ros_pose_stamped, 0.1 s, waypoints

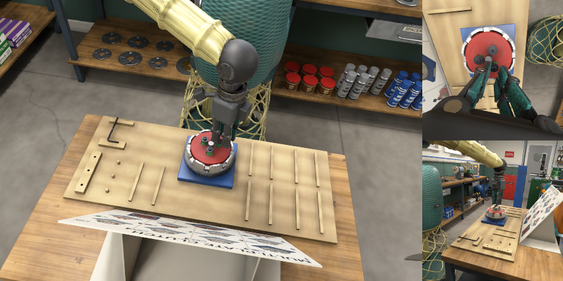R 652 65 135, 0 0 -100, -96 28 -1, 18. Camera 1171 104 752, -62 -8 -78, -23 97 8
pose: {position: {x: 0.6521, y: 0.0651, z: 0.1348}, orientation: {x: -0.600, y: 0.800, z: -0.003, w: 0.000}}
gripper: {position: 0.0181}

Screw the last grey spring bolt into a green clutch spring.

pose: {position: {x: 0.6447, y: 0.0641, z: 0.1341}, orientation: {x: -0.890, y: 0.456, z: -0.002, w: -0.001}}
